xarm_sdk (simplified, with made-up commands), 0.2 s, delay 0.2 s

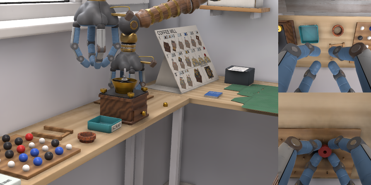R 625 -128 27, 0 0 -100, 79 61 0, 27, tips 0 -23 179, 24 0 179, 0 24 179, -23 0 179. L 575 282 229, 0 0 -100, -62 79 0, 31, tips 0 25 178, 25 0 178, 0 -25 179, -25 0 179. Camera 7 1529 461, 32 -92 -23, -94 -33 4
right.set_servo_cartesian([625.2, -127.6, 27.3, -179.9, -0.1, 127.9])
right.set_gripper_position(117)
right.move_thumb(0.0, -22.6, 179.0)
right.move_index(24.0, -0.2, 179.1)
right.move_middle(0.4, 24.0, 178.8)
right.move_ring(-22.9, 0.2, 179.0)
left.set_servo_cartesian([575.5, 281.6, 229.1, -179.9, 0.0, -141.8])
left.set_gripper_position(133)
left.move_thumb(0.0, 25.1, 178.4)
left.move_index(25.5, -0.2, 178.4)
left.move_middle(0.3, -25.0, 178.8)
left.move_ring(-25.3, -0.1, 178.6)

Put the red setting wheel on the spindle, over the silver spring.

right.set_servo_cartesian([625.1, -127.8, 27.4, -179.9, -0.1, 127.9])
right.set_gripper_position(40)
right.move_thumb(0.0, -15.8, 176.4)
right.move_index(13.5, 0.0, 174.9)
right.move_middle(0.4, 15.1, 175.4)
right.move_ring(-13.3, 0.3, 175.1)
left.set_servo_cartesian([575.5, 281.3, 229.2, -179.9, 0.1, -141.8])
left.set_gripper_position(134)
left.move_index(25.9, -0.2, 178.4)
left.move_middle(0.4, -25.3, 178.7)
left.move_ring(-25.1, 0.0, 178.4)
